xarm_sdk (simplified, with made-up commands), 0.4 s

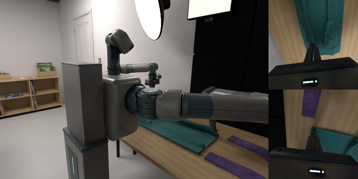R 584 -303 66, 40 0 -92, -92 0 -40, 4. L 549 192 157, 0 0 -100, -100 -1 0, 5. Base. Camera -361 -643 512, 63 74 -22, 76 -65 0
right.set_servo_cartesian([584.2, -303.0, 65.6, -156.2, -0.1, -90.0])
right.set_gripper_position(25)
left.set_servo_cartesian([548.7, 192.0, 156.6, 179.9, 0.2, -89.6])
left.set_gripper_position(30)
base.move(0.0, 0.0, 0.0)

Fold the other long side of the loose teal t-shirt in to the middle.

right.set_servo_cartesian([564.0, -302.9, 54.4, -151.4, 0.3, -90.0])
right.set_gripper_position(0)
left.set_servo_cartesian([496.4, 192.1, 128.0, 179.5, 0.2, -89.6])
left.set_gripper_position(43)
